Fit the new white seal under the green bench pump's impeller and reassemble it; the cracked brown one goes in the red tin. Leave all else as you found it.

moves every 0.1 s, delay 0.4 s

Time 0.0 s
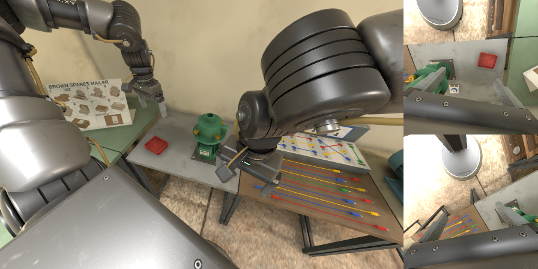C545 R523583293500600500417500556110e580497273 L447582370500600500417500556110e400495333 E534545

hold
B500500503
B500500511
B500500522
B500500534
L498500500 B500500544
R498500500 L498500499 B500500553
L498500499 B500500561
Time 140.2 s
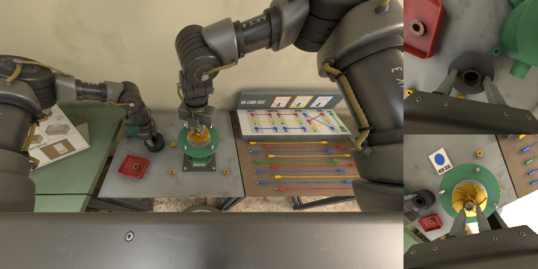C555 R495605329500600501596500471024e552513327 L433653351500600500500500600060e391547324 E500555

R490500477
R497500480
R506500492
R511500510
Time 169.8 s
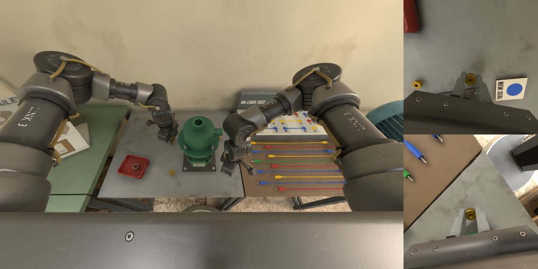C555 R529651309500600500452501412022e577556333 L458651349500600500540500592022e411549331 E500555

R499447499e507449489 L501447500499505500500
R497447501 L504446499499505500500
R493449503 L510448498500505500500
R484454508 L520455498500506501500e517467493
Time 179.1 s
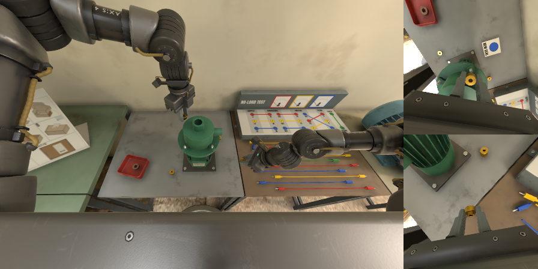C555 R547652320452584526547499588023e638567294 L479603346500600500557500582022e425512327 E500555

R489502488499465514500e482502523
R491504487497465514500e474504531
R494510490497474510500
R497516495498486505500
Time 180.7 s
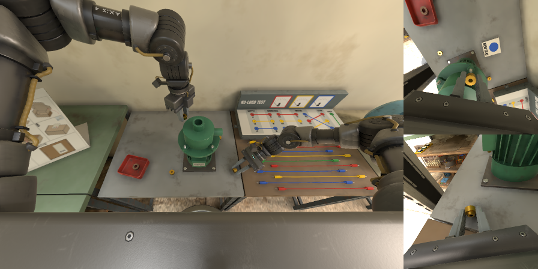C555 R539662311426558466458500591023e626575305 L479603346500600500557500582022e425512327 E500555

hold
R500500500500500500516
hold
hold
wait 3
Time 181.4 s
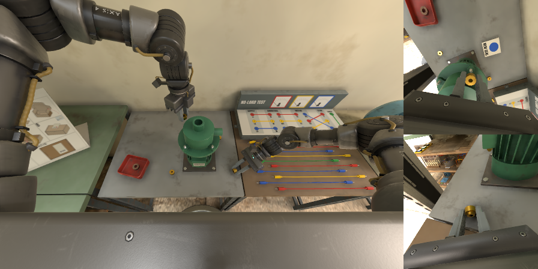C555 R539663311426558465458500591023e626576305 L479603346500600500557500582022e425512327 E500555

R499499499503500495500
R498497499507500485500
R498496499510500478500
R499498499511500476500
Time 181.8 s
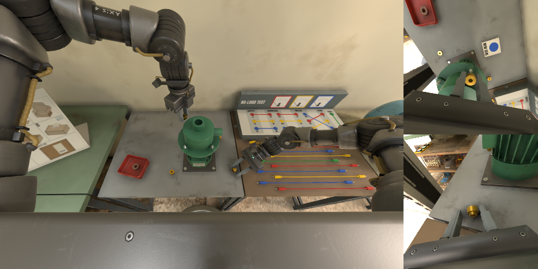C555 R539663311426558465458500591039e626576305 L479603346500600500557500582022e425512327 E500555

R499500499511500476500
R500500500511499475500
R501500500511499475500
R501501500512500475500e446486534
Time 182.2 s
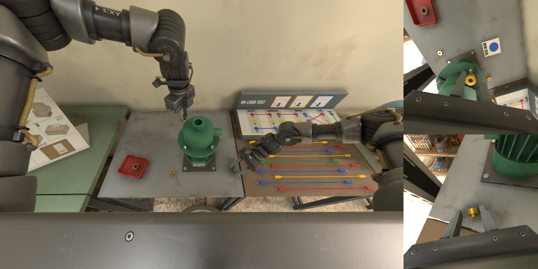C555 R538662311445580475458500591039e623569310 L479603346500600500557500582022e425512327 E500555

R500501500512500475500
R500500501512500475500
R501501500511500475500
R501501500511500475500
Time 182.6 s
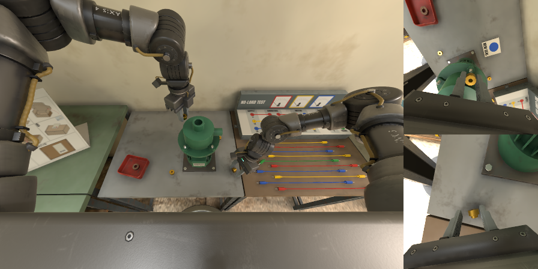C555 R539662310478597489458500591039e606562322 L479603346500600500557500582022e425512327 E500555

R500501500511500475500e400497506
R500502500512500474500e395499495
R500502500510500480500
R500501499505501490500
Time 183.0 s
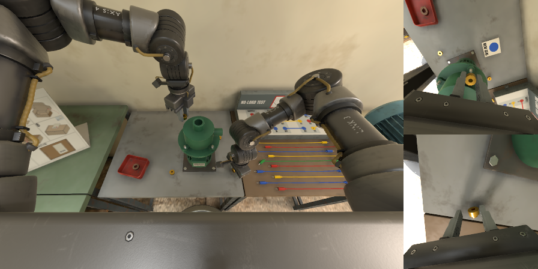C555 R539662311514599507457500590039e572560333 L479603346500600500557500582022e425513327 E500555

hold
hold
hold
hold
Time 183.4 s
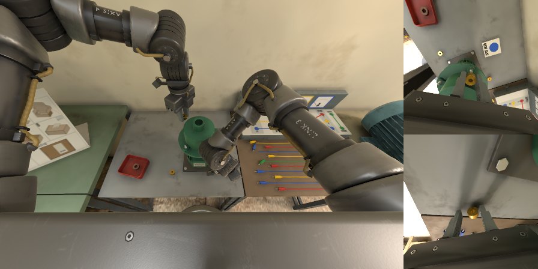C555 R539663311539590519457499590039e544560331 L480603346500600500557500582022e426513327 E500555

hold
hold
hold
R501500502
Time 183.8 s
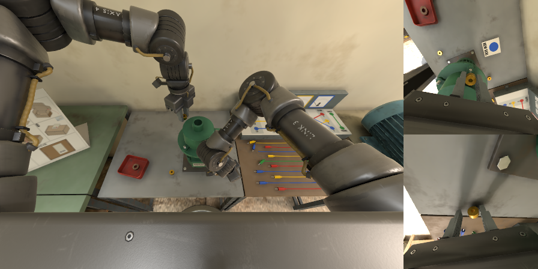C555 R539663311540590519458500591039e541561331 L479603346500600500557500582022e425513327 E500555

R501499505
hold
R500500502
hold
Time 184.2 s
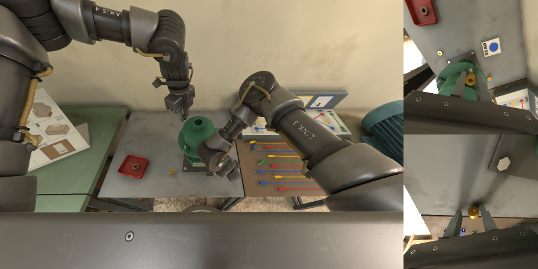C555 R539663311540590519458500591039e541561331 L479603346500600500557500582022e425513327 E500555

hold
hold
hold
R501500500
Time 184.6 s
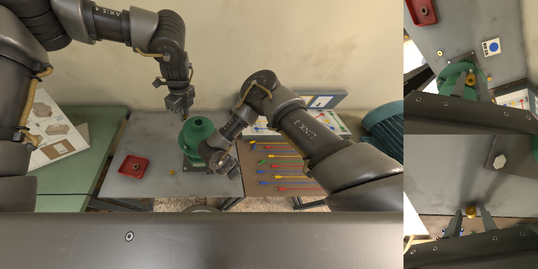C555 R539663312540590519458500591039e542560331 L479603346500600500557500582022e425513327 E500555

hold
hold
hold
R500500500500500500460
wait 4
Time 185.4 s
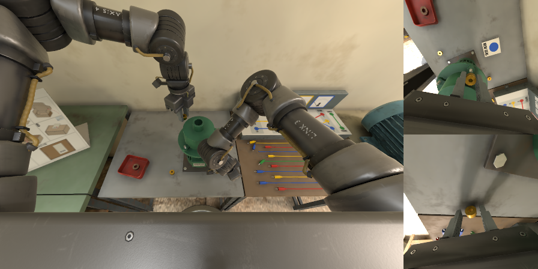C555 R540663312540590519458500591039e542560331 L479603346500600500557500582022e425513327 E500555

hold
R500496500498500503500
R500490500496500508500
R499489499493500514500
R499493497491500519500e564483507
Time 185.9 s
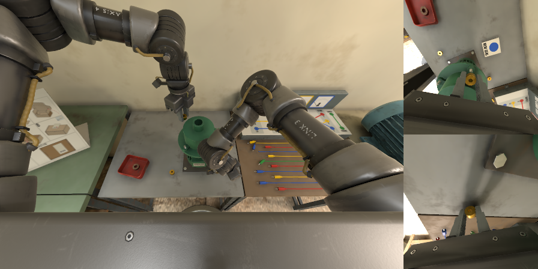C555 R540663312540590519458500591022e542560331 L479603346500600500557500582022e425513327 E500555

R498496497490500522500e582494501
R498497498489500523500e593509490
R498498498489500523500
R498499497490500523500
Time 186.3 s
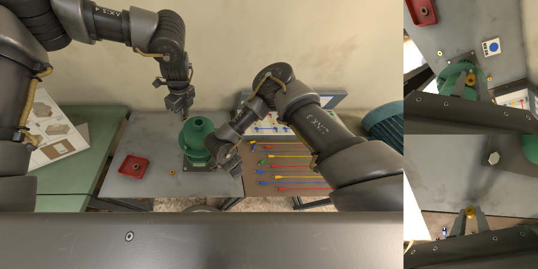C555 R540660312530594513458500591022e553556333 L480603346500600500557500582022e425513327 E500555

R498499498490500523500
R498500498489500523500
R498501499489500523500
R499503499490500523500
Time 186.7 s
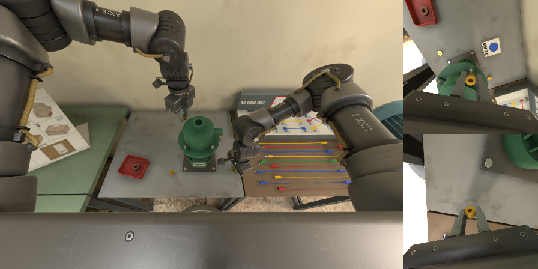C555 R538659311498600498458501591022e589557330 L479603346500600500557500582022e425513327 E500555

R499503499490500524500
R499502499489500523500
R500501500489500523500
R500501500489500523500
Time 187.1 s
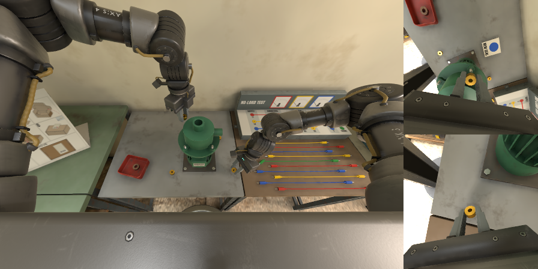C555 R537659310461590481457501590022e618565315 L479603346500600500557500582022e425513327 E500555

R500501500492500518500
hold
hold
R500500499500500500500
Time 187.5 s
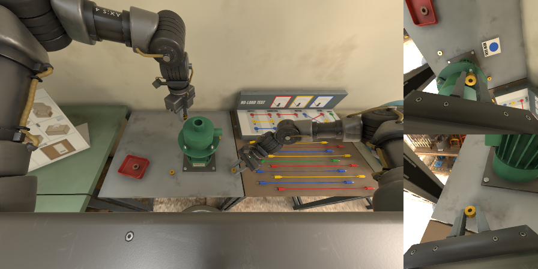C555 R537660310437571470457500590022e625571307 L479603346500600500557500582022e425513327 E500555

hold
hold
R500503500
R500506500
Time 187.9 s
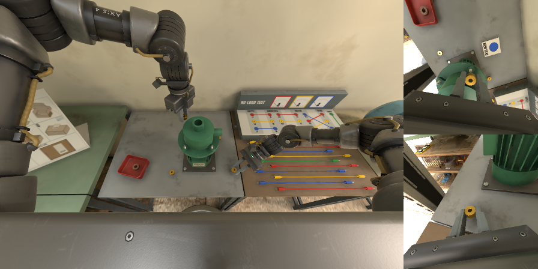C555 R537660310426558465457500590022e626575305 L479603346500600500557500582022e425513327 E500555

R500507500
R500506500
hold
R500501500
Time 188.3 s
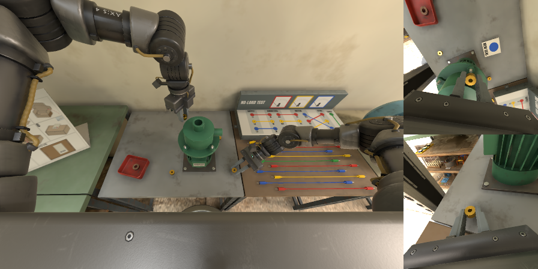C555 R537660310426558465457500590022e626576304 L479603346500600500557500582022e425513327 E500555

hold
hold
R499500499500500500514
hold
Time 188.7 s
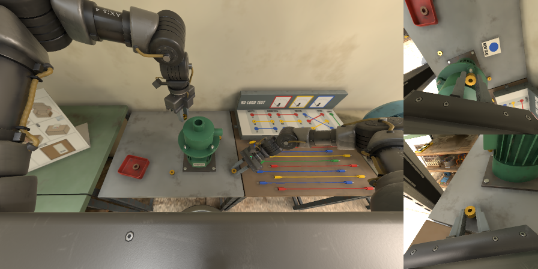C555 R538663310426558465457500590022e625577305 L479603346500600500557500582022e425513327 E500555

R500500500
hold
R500499500500500499500
R502493501504500491500
R504488502508500483500
